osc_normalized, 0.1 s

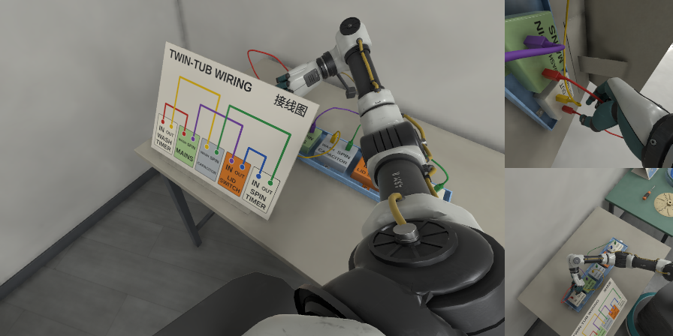R 539 -470 113, 73 28 -62, -36 93 -1, 13, tips 15 27 125, 15 66 125, 6 43 74, -10 40 66, -22 39 59. Base. Camera 83 -49 556, 48 -36 -80, -56 -83 3

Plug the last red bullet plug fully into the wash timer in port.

[0.009, 0.003, -0.024, 0.016, 0.004, 0.002, 0.74, 0.000, 0.000, 0.000, 0.000, 0.000, 0.000, 0.000, 0.000, 0.000, 0.000, 0.000, 0.000, 0.000, 0.000, 0.000, 0.000, 0.000, 0.000]
